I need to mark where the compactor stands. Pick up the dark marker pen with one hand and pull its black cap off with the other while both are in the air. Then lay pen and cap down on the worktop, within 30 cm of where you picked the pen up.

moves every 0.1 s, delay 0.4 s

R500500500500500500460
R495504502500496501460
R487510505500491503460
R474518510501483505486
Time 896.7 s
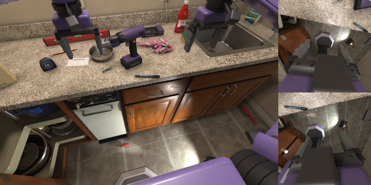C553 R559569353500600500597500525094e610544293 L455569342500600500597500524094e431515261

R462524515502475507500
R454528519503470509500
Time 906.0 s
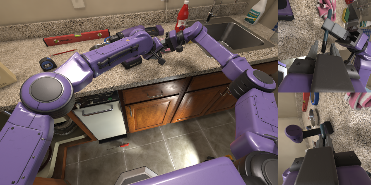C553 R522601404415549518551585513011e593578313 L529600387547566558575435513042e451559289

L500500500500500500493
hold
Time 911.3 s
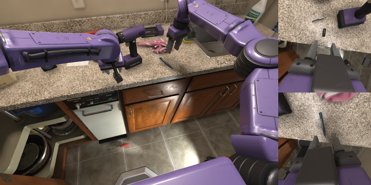C553 R547601396496600508584499554045e582553315 L472603359490589546597498523045e425528273

hold
hold
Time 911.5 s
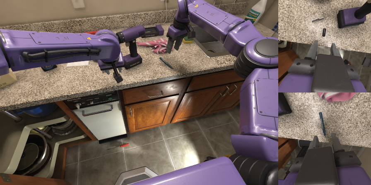C553 R547601396496600508584499554045e582553315 L472603359490589546597498523045e425528273

hold
hold
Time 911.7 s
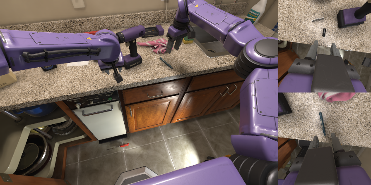C553 R547601396496600508584499554045e582553315 L472603359490589546597498523045e425528273

hold
hold
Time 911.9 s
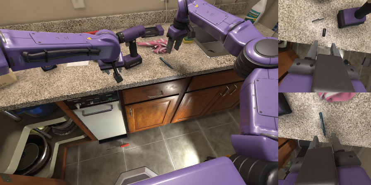C553 R547601396496600508584499554045e581553315 L472603359490589546597498523045e425528273

done
